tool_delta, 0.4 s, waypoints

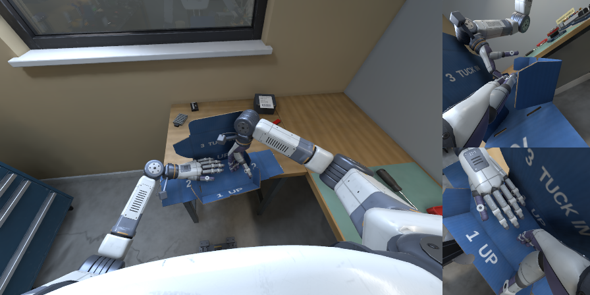R 80 574 321, 28 73 -62, -47 67 57, 96, tips 15 -12 123, 21 106 124, 4 107 125, -13 107 122, -27 101 104. L -71 642 319, 47 88 7, -85 47 -24, 30, tips 56 -104 74, 27 -144 96, 5 -154 102, -18 -144 98, -40 -122 87. Base. Head -7 52. Camera 1502, 0 79 62, 100 0 0

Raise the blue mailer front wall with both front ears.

R501521519500500500500t499501500i500500500m500500500r500500500l499503498 L502498495500504497499t500500500i500500500m499500500r500500500l501500500 B500500500 E499497
